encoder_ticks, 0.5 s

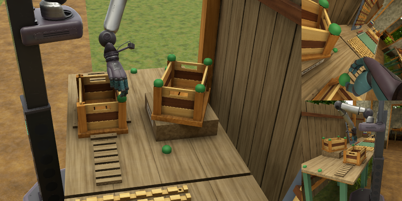R joints -1 76 -32 131 11 -29 74, 248 -251 216, 0 0 -100, 0 -100 0, 33, tips 16 24 124, 23 72 125, 6 73 125, -10 40 65, -22 39 59. Torso joints 996. Base. Camera -212 -1546 977, 36 78 -51, 91 -42 1
2037,2914,1680,3538,2168,1713,2892,33,16,24,124,23,72,125,6,73,125,-10,40,65,-22,39,59,996,0,0,2048

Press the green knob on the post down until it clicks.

2036,2916,1680,3538,2170,1709,2894,26,15,26,124,24,68,125,6,67,125,-10,40,66,-22,39,60,996,0,0,2048
